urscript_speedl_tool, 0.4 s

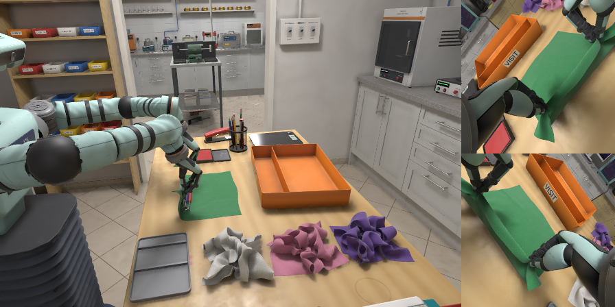R -148 466 777, -30 95 -4, 91 30 29, 0, tips 12 36 105, 18 42 106, 2 41 107. L -170 466 942, -30 95 -4, -95 -29 5, 0, tips 11 -38 104, 18 -37 104, 3 -39 105. Base. Camera 1448, -1 41 91, 100 3 0

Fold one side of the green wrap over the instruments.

speedl(in_tool([-0.002, 0.003, -0.002, 0.03, 0.00, 0.00]), a=5) # right
rq_move(255) # right
set_thumb([0.000, 0.000, 0.000]) # right
set_index([0.000, 0.000, 0.000]) # right
set_middle([0.000, 0.000, 0.000]) # right
speedl(in_tool([0.000, -0.002, -0.004, -0.02, 0.00, 0.00]), a=5) # left
rq_move(255) # left
set_thumb([0.000, 0.000, 0.000]) # left
set_index([0.000, 0.000, 0.000]) # left
set_middle([0.000, 0.000, 0.000]) # left
set_base([0.000, 0.000, 0.000])
